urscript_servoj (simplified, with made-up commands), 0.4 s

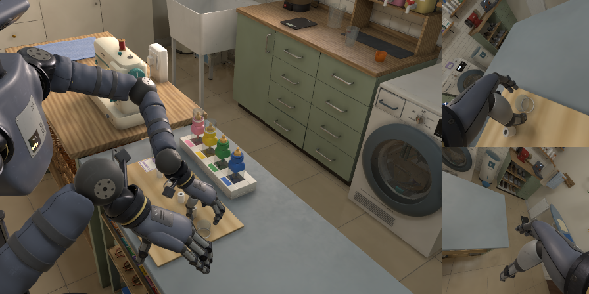R joints 41 74 -13 118 72 -90 31, 474 -385 378, 0 0 -100, 100 0 0, 96, tips 15 -12 123, 21 106 124, 4 106 125, -13 107 122, -28 104 102. L joints 66 24 -95 96 29 -67 79, 547 21 77, 0 0 -100, -99 14 0, 59, tips 15 -10 124, 23 -84 125, 6 -84 125, -10 -40 66, -21 -39 60. Torso joints 818. Base. Camera 507 -902 987, 7 82 -57, 100 -6 4
right: servoj([0.7172, 1.2975, -0.2200, 2.0670, 1.2629, -1.5761, 0.5355])
right: rq_move(0)
right: set_thumb([0.015, -0.012, 0.123])
right: set_index([0.021, 0.106, 0.124])
right: set_middle([0.004, 0.106, 0.125])
right: set_ring([-0.013, 0.107, 0.122])
right: set_little([-0.028, 0.104, 0.102])
left: servoj([1.1561, 0.4142, -1.6565, 1.6771, 0.5132, -1.1747, 1.3741])
left: rq_move(99)
left: set_thumb([0.015, -0.010, 0.124])
left: set_index([0.023, -0.084, 0.125])
left: set_middle([0.006, -0.084, 0.125])
left: set_ring([-0.010, -0.040, 0.066])
left: set_little([-0.021, -0.039, 0.060])
set_torso([0.818])
set_base([0.000, 0.000, 0.0000])

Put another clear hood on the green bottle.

left: servoj([1.1292, 0.4065, -1.6628, 1.6449, 0.4870, -1.1480, 1.3767])
left: rq_move(98)
left: set_thumb([0.015, -0.009, 0.124])
left: set_index([0.023, -0.083, 0.126])
left: set_middle([0.006, -0.085, 0.125])
